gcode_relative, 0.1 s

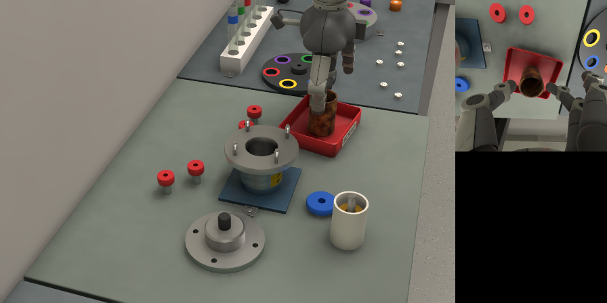R 479 -286 93, 0 0 -100, 0 -100 0, 59, tips 0 -42 176, 30 104 172, 0 41 178, -30 106 171. Camera 325 706 711, 26 -75 -61, -95 -31 -2

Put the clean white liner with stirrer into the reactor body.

G91 G1 X0.1 Y0.1 Z7.8 A0.0 B0.0 C0.0 S66.4
M100 (thumb) 0.0 -7.4 0.0
M100 (index) 0.0 3.2 -2.3
M100 (middle) 0.0 6.2 0.0
M100 (ring) 0.0 2.5 -3.0
